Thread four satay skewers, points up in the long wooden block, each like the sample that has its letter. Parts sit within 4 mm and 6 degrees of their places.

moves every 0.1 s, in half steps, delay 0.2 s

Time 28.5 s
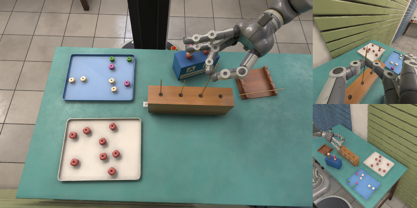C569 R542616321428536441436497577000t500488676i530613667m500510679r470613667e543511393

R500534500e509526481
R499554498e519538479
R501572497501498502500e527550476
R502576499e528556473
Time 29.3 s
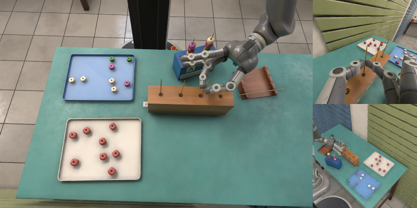C569 R542638321427535441436496576000t500488676i530613667m500510679r470613667e551528385

R498500501t500497500m500503500
Rt500496500m500504500
Rt500494500i500503498m500506500r500504497
Ri500507494m500504500r500507494
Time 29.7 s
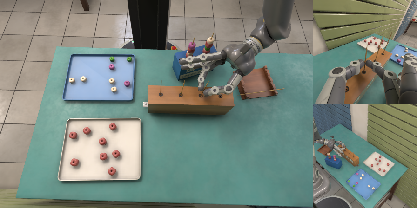C569 R542640321428536441435496576004t500486676i530613667m500513679r470613667e551528385

Rm500502499r500506495
Ri500508493r500505496
Ri500507494r500506495
R507484506r500505496
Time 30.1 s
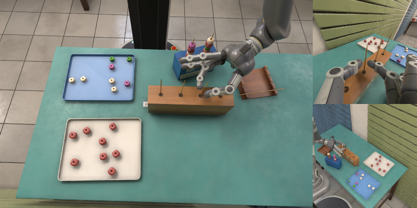C569 R542640321428536441435496576013t500481676i530618663m500517678r470615665e550528385

R517454514r500505496
R527426521503502497500r500505496
R529412522508506492500i500501499r500505496
R540416518514512483500
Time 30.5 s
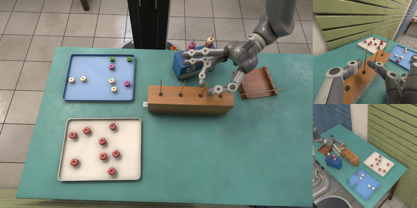C569 R544633323428536441435496576013t500480676i530624658m500517678r470620661e549521389

R559432510523518473500r500502498
R574470505530522463500r500502498
R580516503530524459500e474512459
R579546501528524458500t500503499m500498499r500502498e481530445
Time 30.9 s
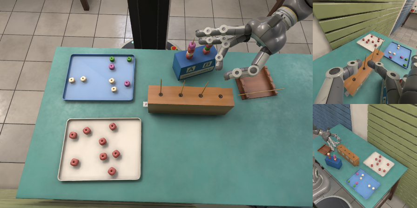C569 R556617327430555454443495582013t500480676i530624657m500517678r470623659e540510391

R572562502528522458500t500504498i500494505m500495498r500499501
R567570504526522454500t500502499i500500501m500499499r500502498
R563574504523524453500t500503499i500496504m500497499r500500499
R558576503523524451500i500494505r500498502
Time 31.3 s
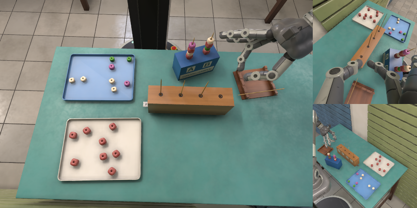C569 R573628329446582480456493589008t500483675i530622659m500514677r470621660e536518379

R555580502520524450500r500496503
R551584502518524451500i500495504r500498502
R547586504517524449500t500501500i500495504m500499500r500498502
R541580504514522452500t500499501i500508493m500501501r500507494
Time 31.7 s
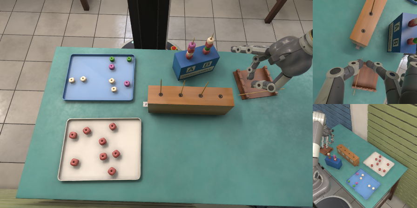C569 R587645330476597502471491595005t500485675i530617664m500513676r470617663e528527367

R531566502510520458500t500501500i500504497m500499500r500504496
R519544503505514472500t500498501i500509492m500503502r500505496
R507520501503506486500r500505496
R501506502m500502501r500503497
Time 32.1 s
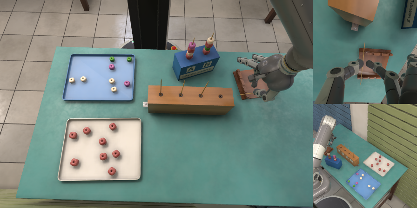C569 R596661331507599513483489598005t500485675i530621661m500513677r470619662e518535358

Rr500505496
hold
hold
hold
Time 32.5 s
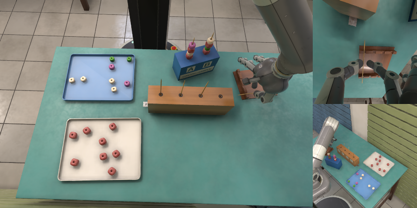C569 R596662332511599513483489598008t500483676i530624657m500515678r470623659e517535357

R502502499
hold
R500502500
hold
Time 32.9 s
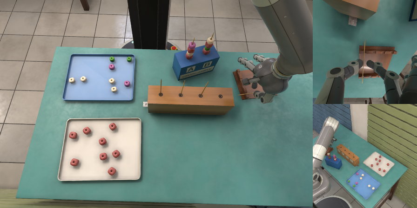C569 R597662331511599513483489598008t500483676i530625657m500515678r470624657e517536357

hold
R498514501
R499528503499498498500
R501532502
R500528500t500504500m500496500
